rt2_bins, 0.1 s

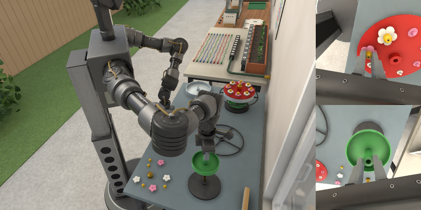R 370 -459 1035, 0 0 -100, -18 -98 0, 22. L 272 -8 835, -8 -16 -98, 89 -45 0, 14. Base. Camera 138 -1029 1805, 8 78 -62, 98 -17 -10

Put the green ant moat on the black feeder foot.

0 128 128 121 128 128 128 255 128 128 129 128 128 128 255 128 128 128
